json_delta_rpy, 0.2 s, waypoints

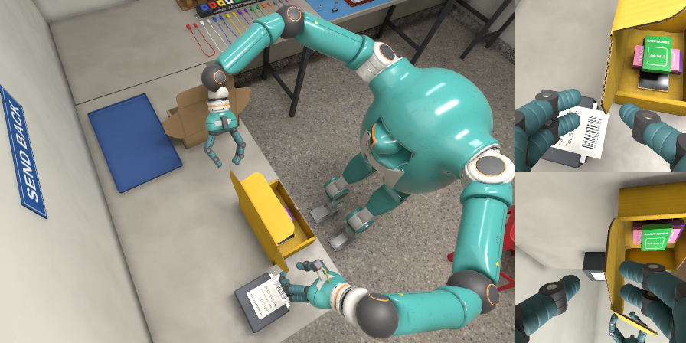R 646 -173 209, 21 68 -70, -98 16 -13, 34, tips 0 -26 145, 12 25 147, -12 25 146. L 644 192 208, 21 -62 -76, -98 -17 -14, 34, tips 0 26 145, 12 -25 147, -12 -25 146. Base. Camera 817 239 956, -27 -40 -88, -87 49 5

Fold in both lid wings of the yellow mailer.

{"right": {"position": {"x": 0.4, "y": 5.4, "z": -3.0}, "rotation": {"roll": -0.2, "pitch": -1.1, "yaw": 1.5}, "grip": 0.26, "thumb": {"thumb_x": 0.0, "thumb_y": 1.0, "thumb_z": 0.0}, "index": {"index_x": 0.0, "index_y": -2.0, "index_z": -1.0}, "middle": {"middle_x": 0.0, "middle_y": -1.0, "middle_z": 0.0}}, "left": {"position": {"x": -0.2, "y": -2.2, "z": -0.9}, "rotation": {"roll": 0.0, "pitch": -1.6, "yaw": -0.5}, "grip": 0.25, "thumb": {"thumb_x": 0.0, "thumb_y": -2.0, "thumb_z": 0.0}, "index": {"index_x": 0.0, "index_y": 2.0, "index_z": 0.0}, "middle": {"middle_x": 0.0, "middle_y": 1.0, "middle_z": 0.0}}, "base": {"forward": 0.1, "left": -0.2, "turn_left": 0.0}}
